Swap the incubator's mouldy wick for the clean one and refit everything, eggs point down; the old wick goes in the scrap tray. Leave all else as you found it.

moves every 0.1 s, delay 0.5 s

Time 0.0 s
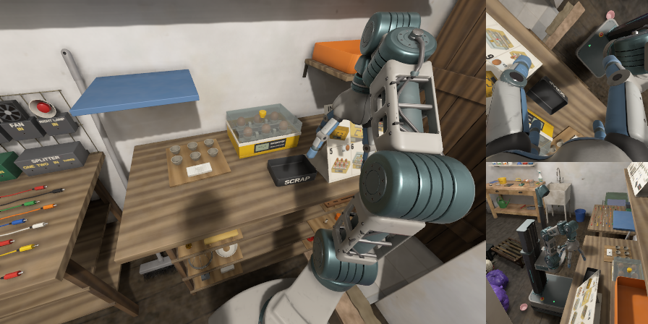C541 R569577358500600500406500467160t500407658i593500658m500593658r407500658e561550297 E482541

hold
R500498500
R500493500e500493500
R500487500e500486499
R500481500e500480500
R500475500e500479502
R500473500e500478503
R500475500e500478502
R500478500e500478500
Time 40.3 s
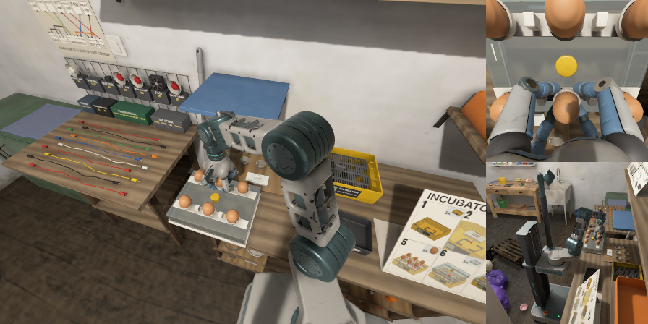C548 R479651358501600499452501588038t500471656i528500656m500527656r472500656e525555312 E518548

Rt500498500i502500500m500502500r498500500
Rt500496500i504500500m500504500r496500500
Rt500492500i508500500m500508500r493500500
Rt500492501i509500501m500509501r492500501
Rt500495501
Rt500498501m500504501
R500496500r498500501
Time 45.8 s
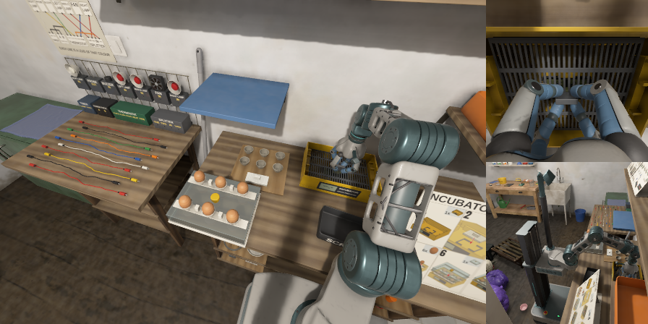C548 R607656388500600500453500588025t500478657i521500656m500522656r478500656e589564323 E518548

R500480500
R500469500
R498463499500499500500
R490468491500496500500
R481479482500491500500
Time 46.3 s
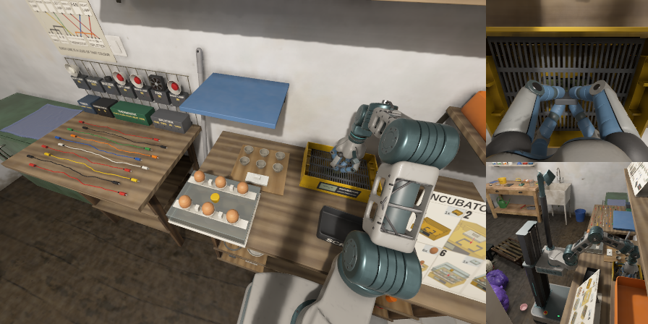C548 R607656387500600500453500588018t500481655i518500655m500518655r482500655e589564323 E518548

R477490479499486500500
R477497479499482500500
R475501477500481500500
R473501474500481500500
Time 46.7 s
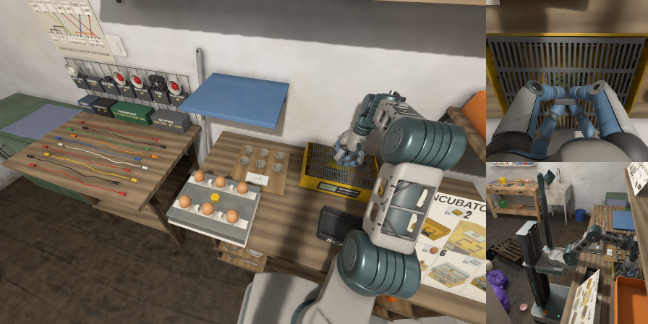C548 R607644387500600500453500588018t500481655i518500655m500518655r482500655e587561320 E518548

R471501473499481500500
R471501474499481500500
R471502473499480501500
R471501472500480501500
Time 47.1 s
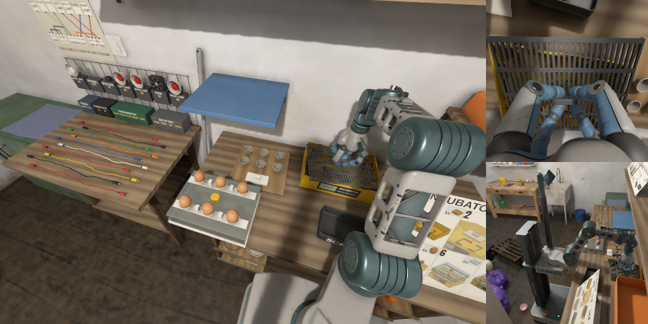C548 R598639379500600500437500578018t500481655i518500655m500518655r482500655e583555311 E518548

R470502473500481500500
R470502474499481500500e499496478
R470502473499481500500
R472501473499481501500
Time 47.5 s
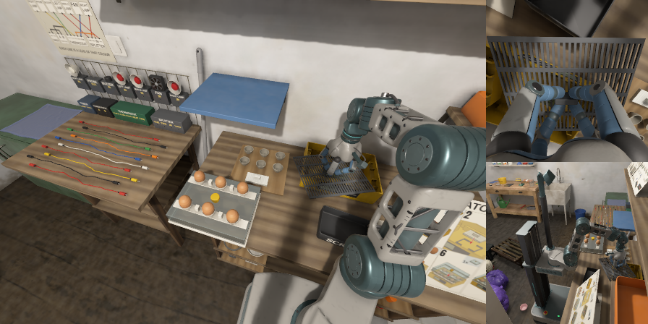C548 R586640368501600500418500557018t500481655i518500655m500518655r482500655e579550300 E518548

R470501473499480501500
R470502474499480501500
R474502476500481500500
R477501478500481500500
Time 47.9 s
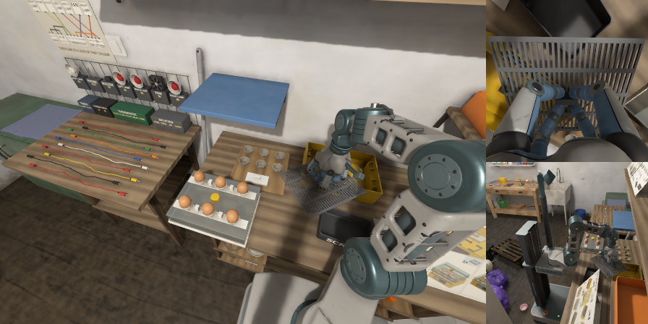C548 R574641356501600500405500531018t500481655i518500655m500518655r482500655e578548290 E518548

R474501476499482500500
R470502473499483501500
R470504473499482501500
R473509475500482500500
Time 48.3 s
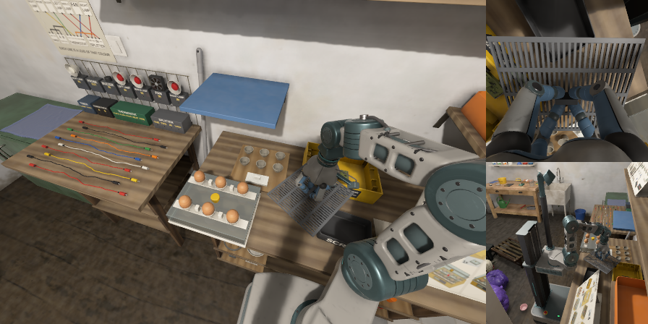C548 R562642345500600500400500502018t500481655i518500655m500518655r482500655e578547281 E518548

R478524480500486500500e500499510
R482538484499490501500e493498521
R489541489499493501500e487499524
R494536494500496501500e485502520
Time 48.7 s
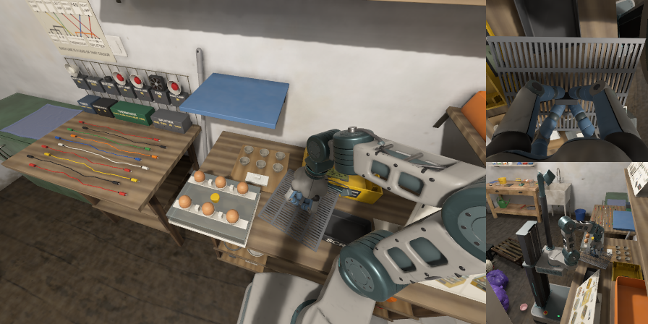C548 R550643334500600500403500476018t500481655i518500655m500518655r482500655e579547275 E518548

R497529497e487504516
R499524499e490505513
R501513500
R501504500
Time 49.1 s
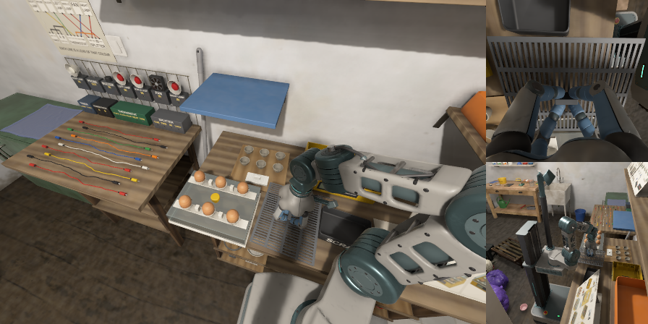C548 R541652325500600500410500456018t500481655i518500655m500518655r482500655e578547278 E518548

hold
hold
hold
hold
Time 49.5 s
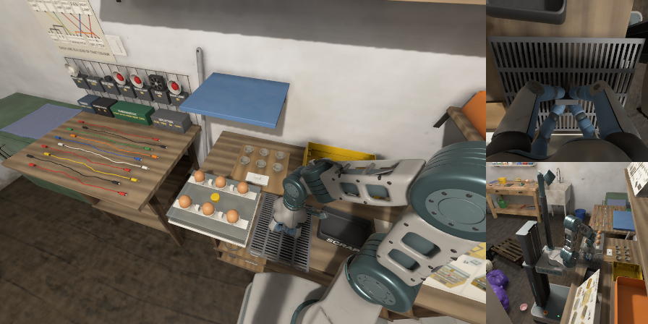C548 R539665323500600500412500452018t500481655i518500655m500518655r482500655e572548286 E518548

hold
R501500500
hold
hold
hold
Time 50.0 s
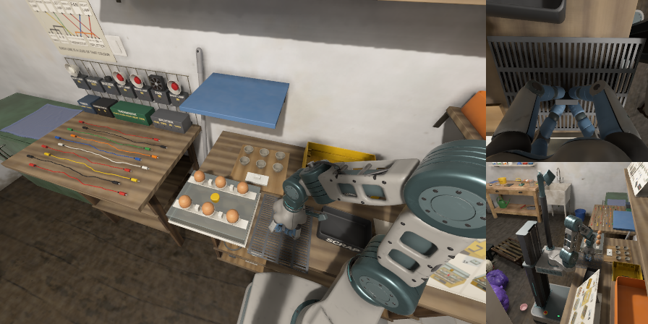C548 R539667323500600500412500453018t500481655i518500655m500518655r482500655e572548286 E518548

Rt500505498i491500496m501491496r508500496
Rt500499500i499500500m500501500r501500500
Rt500498500i502500500m500502500r498500500
Rt500497500i503500500m500503500r497500500
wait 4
R500490500
R500473500
R505464505500502500500
R514469513500507500500t500498501i502500501m500502501r498500501
R521478521499512500500t500497501i504500501m500504501r496500501
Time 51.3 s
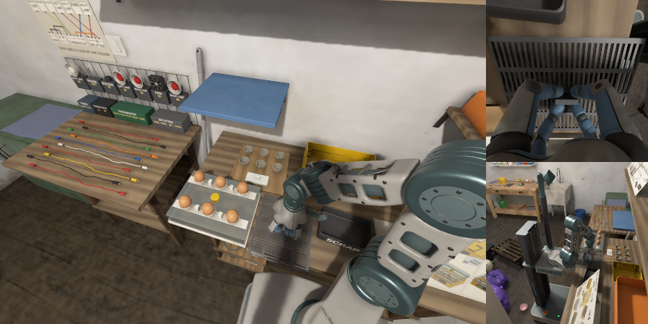C548 R539667323500600500412500453025t500478655i522500655m500522655r479500655e572548286 E518548

R524485523499516499500t500496502i504500502m500504502r495500502
R526489524500519499500t500497501i504500501m500504501
R528491526500519500500m500503501r497500501
R530492528500520500500
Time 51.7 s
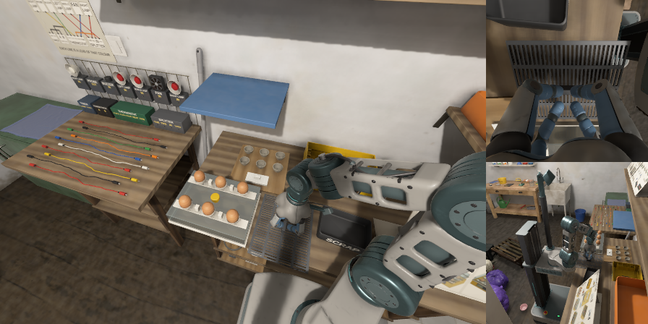C548 R541656325499600500411500455025t500478655i522500655m500522655r479500655e577547281 E518548

R530491529500520499500t500499500
R529491528500519499500
R529492528501519500500
R530494528501520500500e507505516
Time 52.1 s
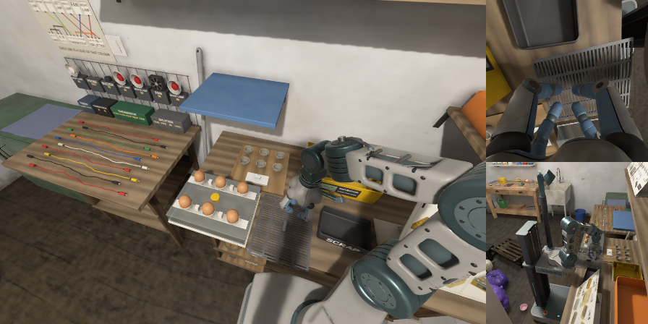C548 R551649335500600500403500477033t500474657i526500657m500526657r474500657e580547280 E518548

R530495528500520499500
R530497528500519499500
R529499529501519500500
R530500529501519500500
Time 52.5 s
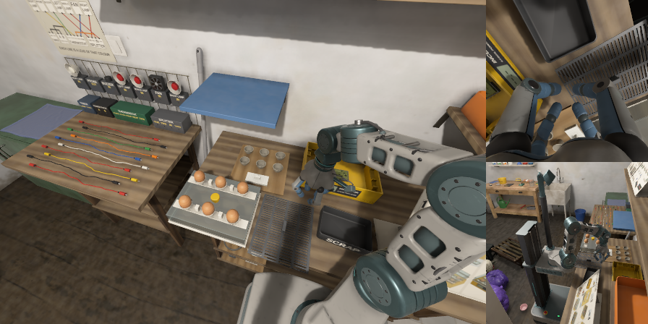C548 R563646347500600499400500506035t500473657i527500657m500527657r473500657e580548284 E518548

R531500528501519500500
R529500528500519499500
R528501527500519499500
R528501527501520499500
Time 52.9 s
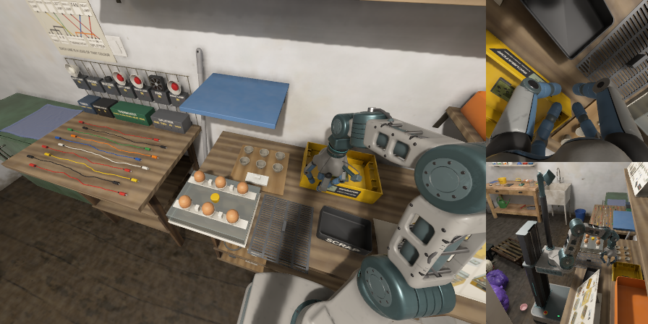C548 R576644359500600499406500534036t500472657i527500657m500527657r473500657e583551292 E518548

R528502527501519500500
R529504528501519500500
R530506529500519499500
R527506525501516499500
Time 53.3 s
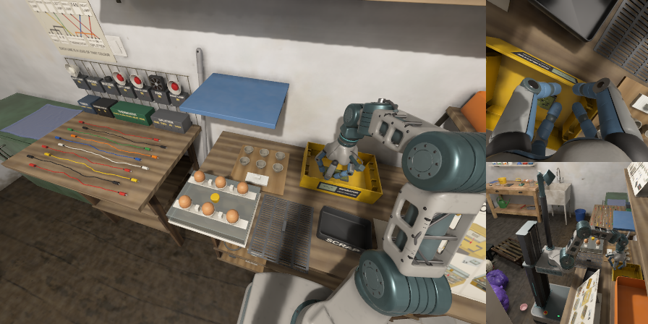C548 R588644371500600499419500559036t500472657i527500657m500527657r473500657e585554302 E518548

R520505519501512500500
R512502511501508500500
R505501505
hold
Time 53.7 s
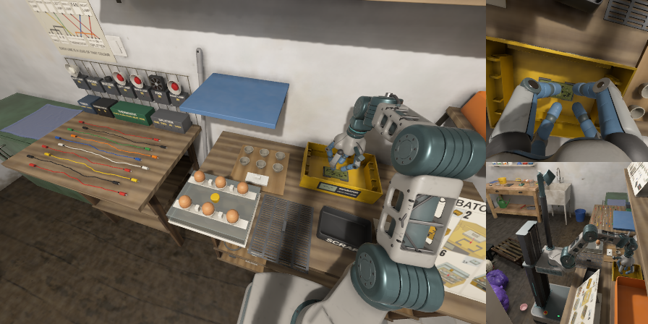C548 R600645383499600499439500579036t500472657i527500657m500527657r473500657e589560313 E518548

hold
hold
hold
R499508498
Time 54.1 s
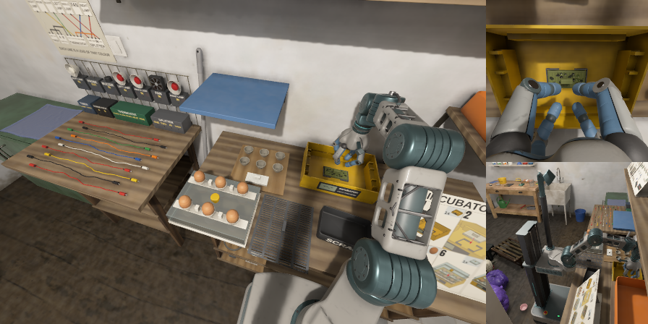C548 R608647390499600499453500588036t500472657i527500657m500527657r473500657e592566322 E518548

R499517495
R498526493500500499500
R498529493t500504500i497500500m500496500r504500500
R499527495t500503499i496500499m500496499r504500499
R500521498t500503500i497500500m500497500r503500500
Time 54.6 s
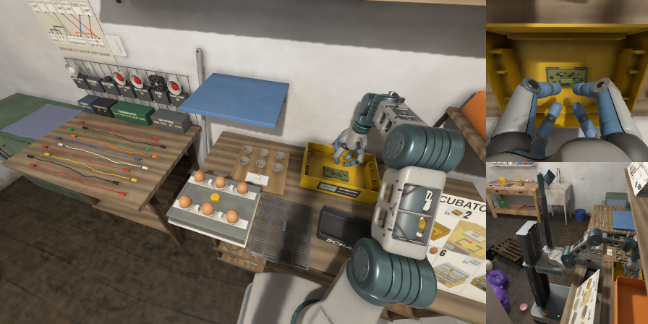C548 R608647390500600500453500588036t500472657i527500657m500527657r473500657e592566322 E518548

R500511499t500502499i496500499m500496499r504500499
R500503500t500501501i500500501m500500501r500500501
Rt500502499i496500498m500496498r504500498
Rt500503501i498500501m500498501r503500501
